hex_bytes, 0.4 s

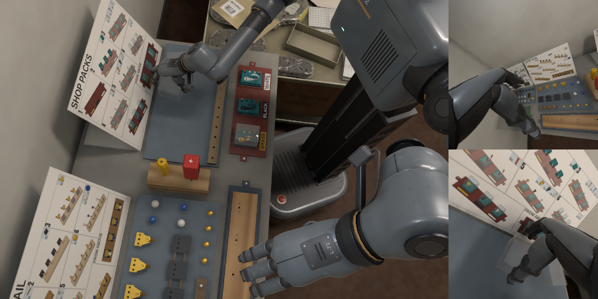R -129 1048 640, -2 100 1, -95 -2 32, 92, tips 17 -7 123, 29 101 125, 6 101 124, -13 40 66. L 120 540 43, 0 100 0, 94 0 34, 96, tips 17 13 122, 29 -106 123, 6 -107 125, -18 -107 121. Base. Camera 1097, 5 93 36, 100 -6 0

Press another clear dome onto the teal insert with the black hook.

8028008528008008000F57FF81A8008007E38008007E5800800800800800800800800800800000800800800800800800800800800800800800800800800
